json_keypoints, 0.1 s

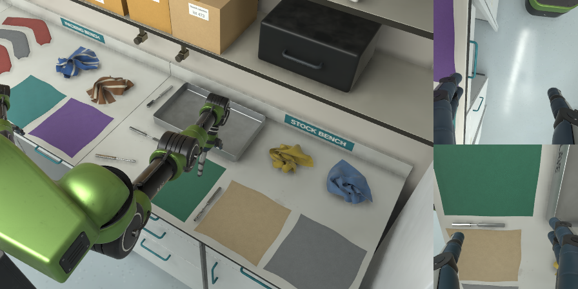R 669 -134 158, 0 0 -100, 100 0 0, 126, tips 0 -75 146, 12 74 147, -12 74 147. L 402 665 104, 0 0 -100, -100 0 0, 126, tips 0 75 145, 12 -74 147, -12 -74 147. Base. Camera -189 -622 1437, 56 30 -77, 46 -89 -1
{"right": {"points": [669.4, -133.5, 277.7, 596.2, -133.7, 157.8, 742.3, -133.7, 157.6], "thumb": [0.0, -74.8, 145.6], "index": [11.5, 73.6, 146.8], "middle": [-11.5, 73.6, 146.8]}, "left": {"points": [402.3, 664.9, 224.1, 329.2, 664.8, 104.2, 475.3, 664.8, 104.1], "thumb": [0.0, 75.2, 145.4], "index": [11.5, -74.1, 146.5], "middle": [-11.5, -74.1, 146.5]}, "base": [0.0, 0.0, 0.000]}

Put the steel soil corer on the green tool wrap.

{"left": {"points": [402.1, 664.5, 223.7, 329.0, 664.4, 103.8, 475.1, 664.4, 103.7]}}
